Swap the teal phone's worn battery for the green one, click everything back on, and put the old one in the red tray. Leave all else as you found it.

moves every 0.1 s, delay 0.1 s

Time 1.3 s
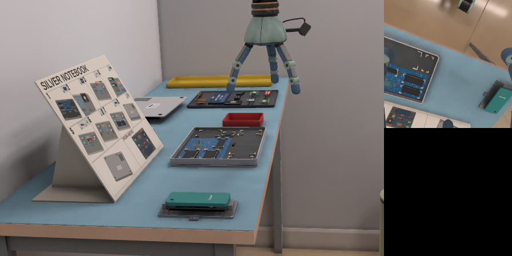C514 R538560576499600501466500406142t500418647i571541647m429541647e620468571

hold
R500499500500505500500
R500496500500513500500
R500494500500523500500
R500493500500530500500
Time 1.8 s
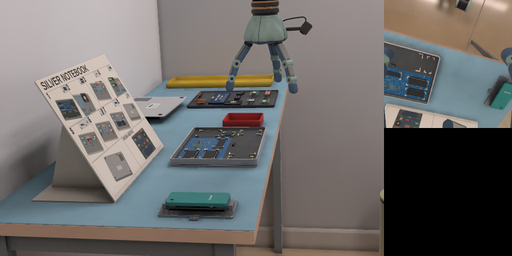C514 R538559576499600501454500411142t500418647i571541647m429541647e620468571

R500492500500534500500
R500492500500536499500
R500493500500536499500
R499494500500536500500
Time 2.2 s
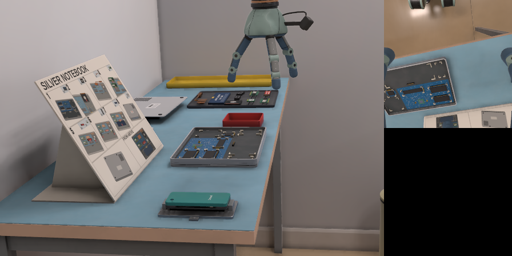C514 R538556576500600501416500446142t500418647i571541647m429541647e621468571

R500493500500536500500
R500493500500535500500
R500493500500534500500
R500493500500532500500
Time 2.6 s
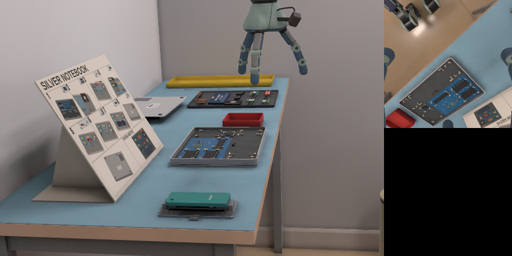C514 R538553576500600500400500496142t500418647i571541647m429541647e622468571

R500494500500527500500
R500495500500520500500
R500497500500513500500
hold
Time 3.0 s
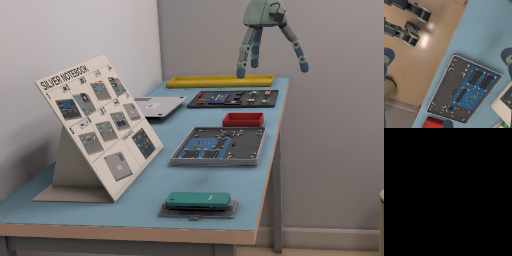C514 R538550576500600500405500532142t500418647i571541647m429541647e623468571

R500500500500501500500
hold
Rt500501500i499500500m501500500
R501503494500497500500t500512500i490494500m510494500
R502508484500492500500
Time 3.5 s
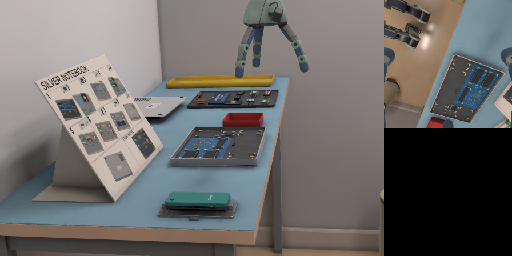C514 R538550576500600500406500534142t500419647i570540647m430540647e623468571

R503513471500485500500t500510499i491495499m509495499
R504518461500478500500t500507499i491495499m509495499
R504521456500472500500t500506500i490495500m510495500
R504521455499470500500t500505500i490494500m510494500
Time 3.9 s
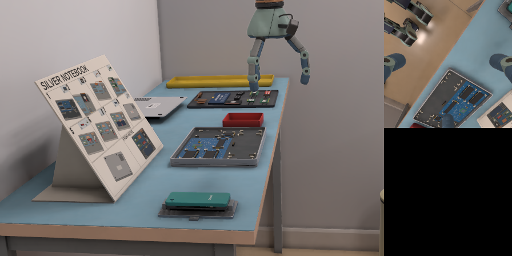C514 R539557562500600501400500508115t500433646i556533646m444533646e622468572

R504521455499469500500t500506500i495497500m505497500
R505521456499468500500t500507500i496497500m504497500
R505520456499467500500t500508500
R504520456499467500500t500505501i487492500m513492500
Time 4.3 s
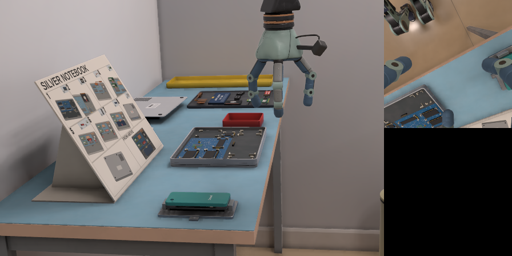C514 R541566543500600501408500462098t500441646i549528647m451528647e617469572

R504520457499468500500t500502500i499499500m501499500
R504521456499467499500t500501500i496498500m504498500
R504521456499468500500i505503500m495503500
R505521455499470500500
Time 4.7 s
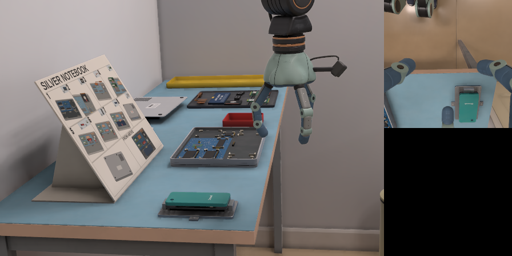C514 R543575524500600501437501422088t500445647i544525647m456525647e607471567

R505520458499473500500
R503517465499478500500
R502509480499488500500
R501503493
